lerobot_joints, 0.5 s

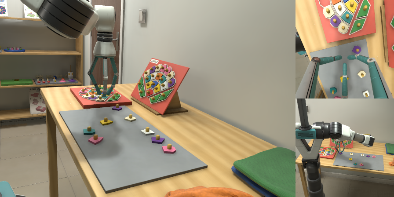R joints 38 54 -59 123 58 -94 116, 451 -238 863, 1 0 -100, 56 -83 0, 23, tips 0 -18 199, 15 9 199, -15 9 199. Torso joints 449. Base. Camera -68 -1098 1125, 63 73 -26, 76 -64 6
{"j1.pos": 38.1, "j2.pos": 53.6, "j3.pos": -59.1, "j4.pos": 123.0, "j5.pos": 58.1, "j6.pos": -93.5, "j7.pos": 116.1, "grip.pos": 13, "thumb_x.pos": 0.0, "thumb_y.pos": -17.9, "thumb_z.pos": 199.1, "index_x.pos": 15.3, "index_y.pos": 8.8, "index_z.pos": 199.4, "middle_x.pos": -15.0, "middle_y.pos": 9.0, "middle_z.pos": 199.3, "t1.pos": 448.7, "forward.pos": 0.0, "left.pos": 0.0, "turn_left.pos": 0.0}

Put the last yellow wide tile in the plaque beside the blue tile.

{"j1.pos": 28.6, "j2.pos": 72.5, "j3.pos": -56.9, "j4.pos": 127.1, "j5.pos": 60.4, "j6.pos": -79.0, "j7.pos": 108.5, "grip.pos": 13, "thumb_x.pos": 0.0, "thumb_y.pos": -18.3, "thumb_z.pos": 199.5, "index_x.pos": 15.3, "index_y.pos": 8.7, "index_z.pos": 199.4, "middle_x.pos": -15.3, "middle_y.pos": 9.7, "middle_z.pos": 199.5, "t1.pos": 448.2, "forward.pos": 0.1, "left.pos": 0.1, "turn_left.pos": 0.0}
